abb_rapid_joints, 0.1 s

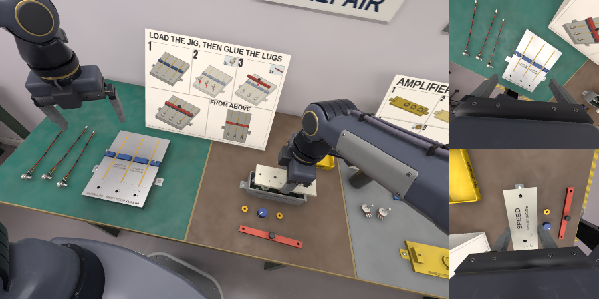R joints 24 38 40 99 -49 65 -65, 477 -200 102, 0 0 -100, -97 -22 0, 57. L joints -23 3 -22 113 -21 65 48, 361 260 203, 0 0 -100, 62 -78 0, 110. Torso joints 536. Base. Camera 178 -111 575, 54 16 -83, 40 -91 8
T_ROB_R: MoveAbsJ [24.4,38.2,40.4,98.6,-49.2,65.2,-65.3], vmax, fine, tool0;
T_ROB_R: g_MoveTo 57.0;
T_ROB_L: MoveAbsJ [-23.3,3.4,-22.3,113.2,-20.7,65.3,48.5], vmax, fine, tool0;
T_ROB_L: g_MoveTo 110.0;
Set_torso [535.7];
Set_base [0.0,0.0,0.0];

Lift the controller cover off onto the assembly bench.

T_ROB_R: MoveAbsJ [30.5,33.9,41.2,101.1,-47.4,64.1,-70.9], vmax, fine, tool0;
T_ROB_R: g_MoveTo 47.0;
Set_base [0.0,0.1,0.0];
